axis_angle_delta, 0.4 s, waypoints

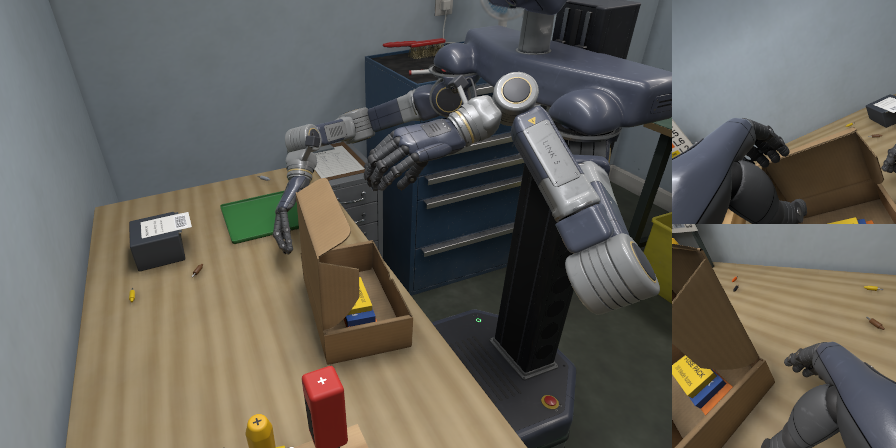R 536 -36 878, -28 64 -72, 96 27 -13, 96, tips 15 -12 123, 21 105 124, 4 106 125, -13 107 122, -28 104 102. L 440 168 1094, 45 -23 -86, -89 -6 -45, 54, tips 15 -13 124, 21 -81 126, 4 -81 126, -12 -82 122, -27 -84 109. Base. Camera 751 837 1480, -25 -80 -54, -94 34 -6

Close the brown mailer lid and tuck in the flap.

right position: 1.1 5.0 -1.7; rotation: 0.90 0.18 0.38 17.5; thumb: 0.0 0.0 0.0; index: 0.0 0.0 0.0; middle: 0.0 0.0 0.0; ring: 0.0 0.0 0.0; little: 0.0 0.0 0.1
left position: 3.7 -7.7 1.6; rotation: 0.57 0.76 -0.31 9.0; gripper: 5.4; thumb: 0.0 0.0 0.0; index: 0.0 0.0 0.0; middle: -0.1 0.0 0.0; ring: 0.0 0.0 0.0; little: 0.0 0.0 0.0
base: 0.0 0.0 0.0
